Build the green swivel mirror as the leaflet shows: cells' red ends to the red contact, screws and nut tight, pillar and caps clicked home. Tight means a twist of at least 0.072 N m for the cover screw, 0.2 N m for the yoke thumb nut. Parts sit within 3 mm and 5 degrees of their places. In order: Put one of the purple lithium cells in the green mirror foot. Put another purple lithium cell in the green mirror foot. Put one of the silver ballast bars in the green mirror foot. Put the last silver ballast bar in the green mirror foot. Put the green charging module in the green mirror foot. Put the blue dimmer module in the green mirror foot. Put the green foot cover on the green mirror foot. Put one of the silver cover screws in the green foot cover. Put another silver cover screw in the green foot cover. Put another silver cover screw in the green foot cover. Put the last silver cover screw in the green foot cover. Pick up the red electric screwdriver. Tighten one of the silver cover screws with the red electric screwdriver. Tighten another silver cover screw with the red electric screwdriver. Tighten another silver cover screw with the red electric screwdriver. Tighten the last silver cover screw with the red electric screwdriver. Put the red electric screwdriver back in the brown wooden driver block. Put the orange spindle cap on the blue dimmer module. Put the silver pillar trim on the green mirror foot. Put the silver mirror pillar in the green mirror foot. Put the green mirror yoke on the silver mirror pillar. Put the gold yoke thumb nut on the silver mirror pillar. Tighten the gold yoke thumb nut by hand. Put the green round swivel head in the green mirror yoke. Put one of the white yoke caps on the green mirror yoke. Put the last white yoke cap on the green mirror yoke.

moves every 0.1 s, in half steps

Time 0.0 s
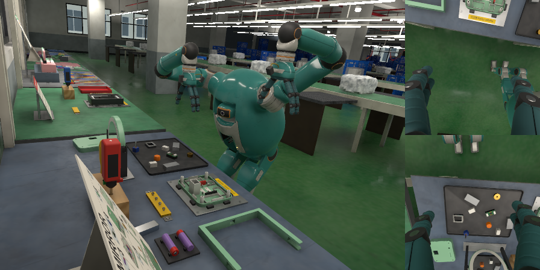C518 R489566557500600500560500420126t500425646i512574647m488574647e453536616 L569544484501600501440500580126t500575645i512426647m488426647e628500527

hold
R500492500 L500492500e505502493
R502474502498500502500e507494496 L502476502e511502483
R502456502e513484495 L503458503498500502500e516494478
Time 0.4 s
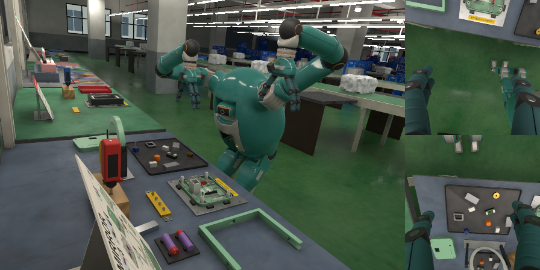C518 R489562557499600499560500420126t500425646i512574647m488574647e454535616 L569540485500600500440500580126t500575645i512426647m488426647e629500525

R502448502e516466499 L502448502e513486477
R500448500e517456505 L502448500e507482474
R500458500e516460507 L500458500e504486472
R498474498e515466511 L498474498e502492471
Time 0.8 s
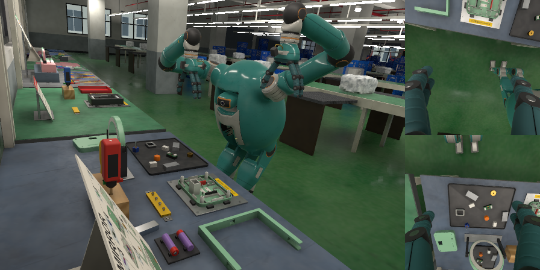C518 R489552557499600499560500420126t500425646i512574647m488574647e457526616 L570530485499600500440500580126t500575645i512426647m488426647e631497520

R498498498502500498500e508486509 L495496497502500498500e498506472
R498508498e503502503 L495506497502500498500
hold
R500496500
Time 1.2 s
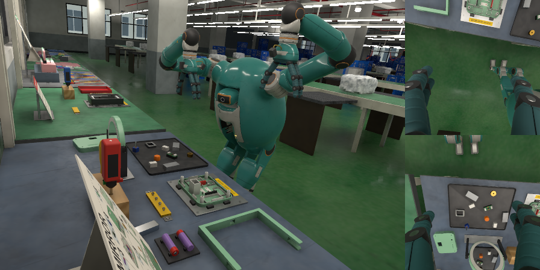C518 R489552557501600500560500420126t500425646i512574647m488574647e458525618 L569530484501600501440500580126t500575645i512426647m488426647e631498516

hold
hold
R497504503500514500500e494488509
R491512508500534500500e485474524
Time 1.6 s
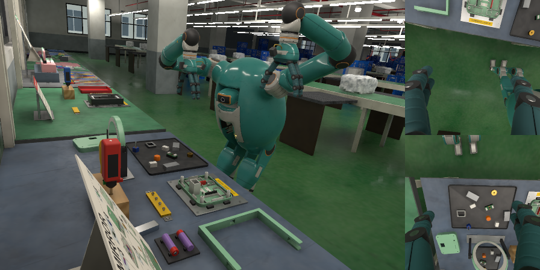C518 R488553557500600500553500415126t500425646i512574647m488574647e458524618 L569530484501600500440500580126t500575645i512426647m488426647e631498516

R487522517500560500500e478454539
R482530522500580500500e476444550
R479532525498590500500e477468544
R479534525498594498500e477500536
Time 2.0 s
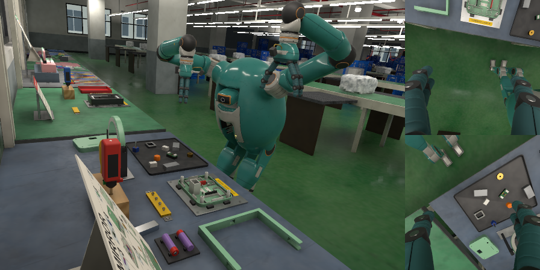C518 R485560562500600500495500400126t500425646i512574647m488574647e453515627 L569530484501600500440500580126t500575645i512426647m488426647e631498516

R479536525500596498500e478510533
R479534525500596500500
R481538527500596500500
R481538527500596500500
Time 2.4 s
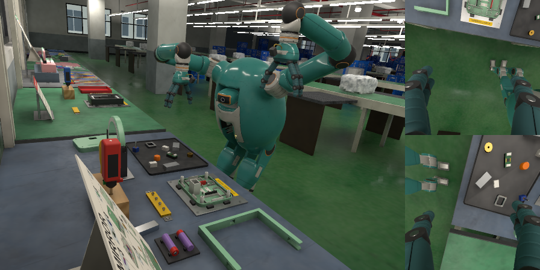C518 R480568568500600500429500429126t500425646i512574647m488574647e449518634 L569530484501600500440500580126t500575645i512426647m488426647e631498516

R479536525500596500500
R479534525500596500500e486506530
R479536525500596500500e486504532
R481536525500596500500e486508532
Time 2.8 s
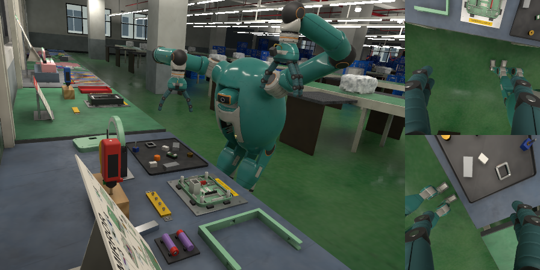C518 R475576573500600500400500495126t500425646i512574647m488574647e445520641 L569530484501600500440500580126t500575645i512426647m488426647e631498516

R481536527500594500500e488510529
R481536525500592500500e488510529
R484536520500574500500e490512522 L500500500
R488534513500550500500
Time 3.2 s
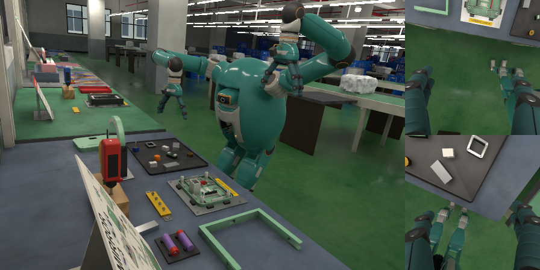C518 R472584578500600500416500554126t500425646i512574647m488574647e443522647 L569530484501600500440500580126t500575645i512426647m488426647e631498516

R495522507500526500500
R498508502498510500500
hold
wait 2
B500501499
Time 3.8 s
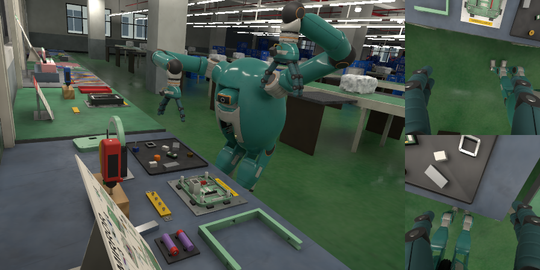C518 R471586579500600500420500560126t500425646i512574647m488574647e442523648 L569530484501600500440500580126t500575645i512426647m488426647e631498516

B501504498
B502507497
R502500498 B503510496
B504514495
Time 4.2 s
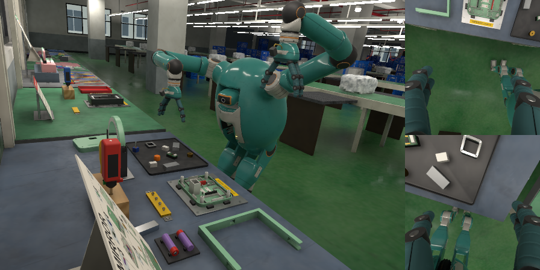C518 R472586577500600500421500561126t500425646i512574647m488574647e443523646 L569530482501600500441500581126t500575645i512426647m488426647e631498513

B506517493
B506519492
B507522491
B508524490
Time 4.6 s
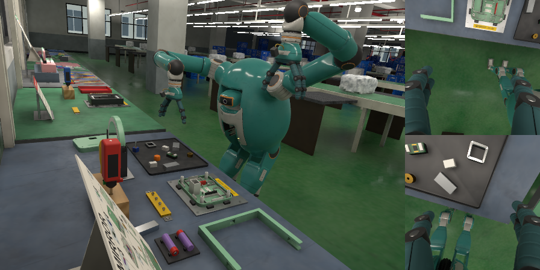C518 R473586571500600499422500563126t500425646i512574647m488574647e447523641 L568530473501600500443500582126t500575645i512426647m488426647e631498503

B508527489
B509529488
B510531487
B510533486
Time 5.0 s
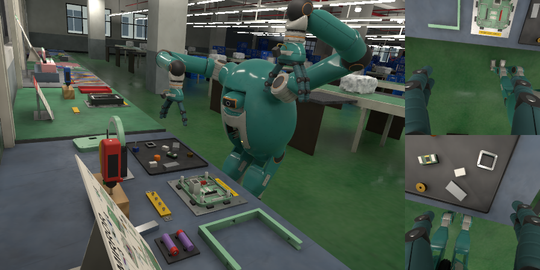C518 R476586562500600500424500565126t500425646i512574647m488574647e451523633 L566530461501600500446500584126t500575645i512426647m488426647e630498488

B511535485
B511535485
B511536485
B512537484
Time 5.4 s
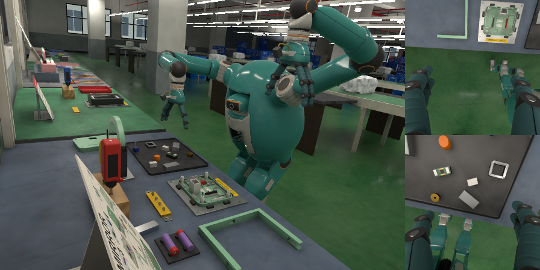C518 R478586550500600500428500569126t500425646i512574647m488574647e457523623 L564530446501600500450500587126t500575645i512426647m488426647e629498470

B512538484
B512538484
B512538484
B512538484
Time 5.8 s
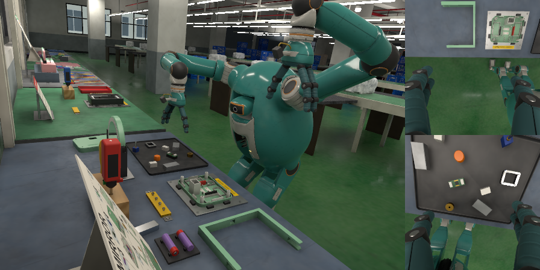C518 R479586538500600500431500572126t500425646i512574647m488574647e462523611 L560530429501600500455500589126t500575645i512426647m488426647e626498450

B512538484
B512537484
B511536485
B511535486
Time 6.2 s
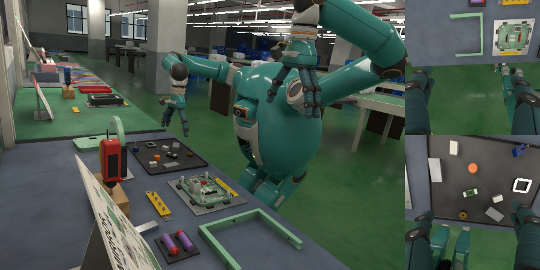C518 R480586528500600500434500575126t500425646i512574647m488574647e467523600 L556530415501600500458500591126t500575645i512426647m488426647e623498431

B510532486
B510531487
B509529488
B508527489
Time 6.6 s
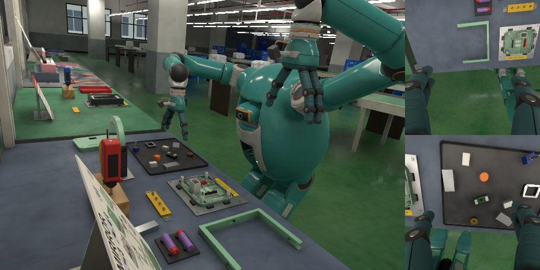C518 R481586516500600500438500578126t500425646i512574647m488574647e470523590 L551530400501600500463500593126t500575645i512426647m488426647e619498415

B508525489
B507522490
B506519492
B505516494
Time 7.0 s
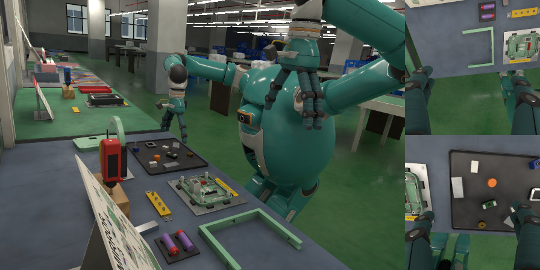C518 R481586509500600500440500580126t500425646i512574647m488574647e472523583 L548530391501600500465500594126t500575645i512426647m488426647e616498404

B504513495
B503511495
B502508496
hold
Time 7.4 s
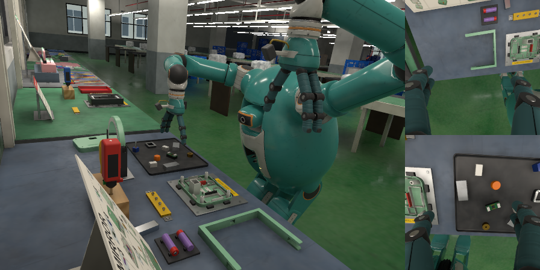C518 R481586505500600500441500581126t500425646i512574647m488574647e473523580 L546530386501600500467500594126t500575645i512426647m488426647e615498398

hold
hold
R499516488t500507500i500494500m500494500 L490518510500498500500t500493500i500507500m500507500e499492504
R499536474t500512500i500488500m500488500 L477540515500494500500t500488500i500512500m500512500e498482511
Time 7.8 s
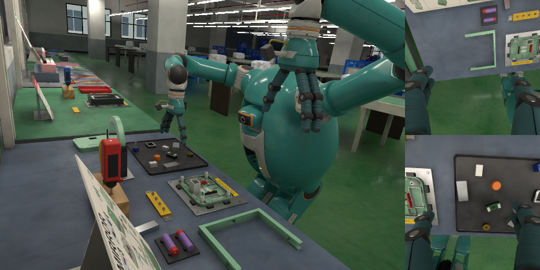C518 R481586505499600500441500581126t500425646i512573647m488573647e473524579 L546530387500600500467500594126t500575646i512426647m488426647e615497399

R497562466500498500500t500511500i500489500m500489500 L462564524500492500500t500489500i500511500m500511500e488476513
R497576466500498500500t500509499i500490499m500490499 L450580535500490500500t500491500i500511500m500511500e478490503
R497566478t500507500i500496500m500496500 L446586536500488502500t500493500i500511500m500511500e467506491
R498546490t500506500i500496500m500496500 L449582529500488502500t500494500i500511500m500511500e464498495
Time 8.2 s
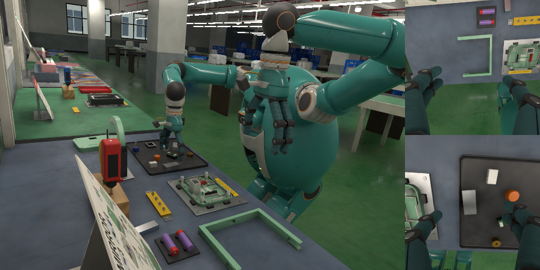C518 R481600498500600500441500581103t500439646i512559647m488559647e473532571 L537545393502600500460501592103t500561646i512441647m488441647e610495399

R501530496t500499500 L450582527500490502500t500494500i500511500m500511500e453476510
Rt500505502i500490501m500490501 L445586522500488502500t500494500i500510500m500510500
Rt500501500i500498500m500498500 L440592517498488502500t500493500i500504500m500504500
Rt500507500i500495500m500495500 L434596508498488502500t500492500i500504500m500504500
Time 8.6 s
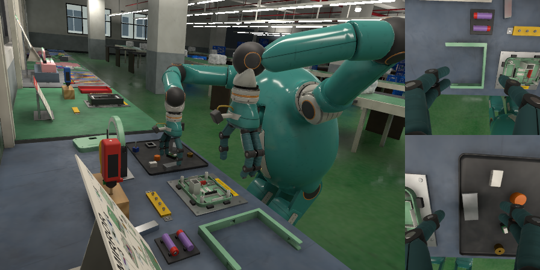C518 R480605497500600500441500581091t500444647i512553647m488553647e473534571 L524567399502600500451501587081t500553646i512454647m488454647e595488403

R500500500t500498498i500502499m500502499 L432598496501486504500t500496500i500501500m500501500
Rt500502500i500497500m500497500 L432600486501486504500t500495500i500508500m500508500
Rt500498500i500503500m500503500 L432598480501488504500t500498500i500501500m500501500e408546501
Rt500499500 L434596477498488502500t500497500e422572488
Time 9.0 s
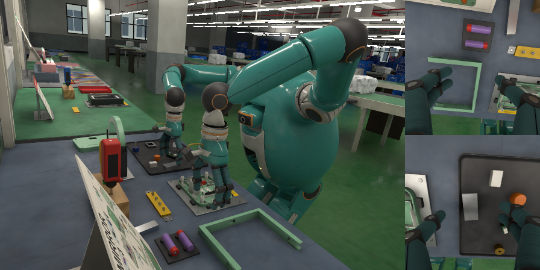C518 R480605497500600500441500581090t500445646i512552647m488552647e473534571 L510589397501600500443500582071t500547646i512459647m488459647e573493406

L444586479498490502500e445576483
L464568485501492504500e463560487
L482544492e479528498
L493522495e490512500
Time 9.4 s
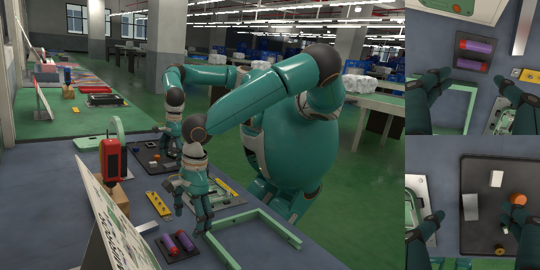C518 R480605497500600500441500581094t500444646i512555647m488555647e473535571 L502605394501600501438500579072t500545646i512457647m488457647e563505404

Le500500502
L500500500498500500500
hold
hold
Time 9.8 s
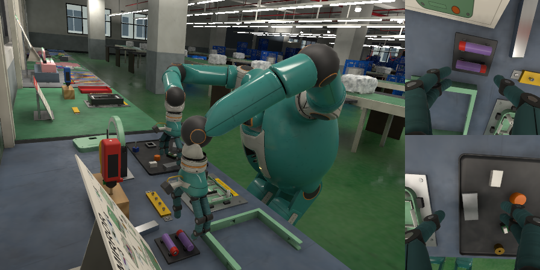C518 R480605497500600500441500581094t500444646i512555647m488555647e473534571 L501605394500600500438500579072t500545646i512457647m488457647e563505405

hold
hold
L500498498
R498498498
hold
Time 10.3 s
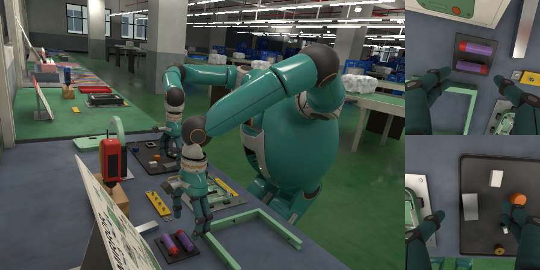C518 R480605497500600500441500581094t500444646i512555647m488555647e473534571 L501605394500600500438500579072t500545646i512457647m488457647e563505405

R500500500
hold
hold
L502508498
L503518497500498500500
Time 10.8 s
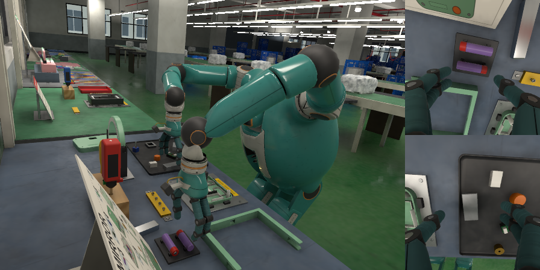C518 R480605497500600500441500581094t500444646i512555647m488555647e473534571 L501606393500600500438500579072t500545646i512457647m488457647e563506405

L503528497e496522493
L502532500e500526490
L502530498e496524493
L500524500e501518494
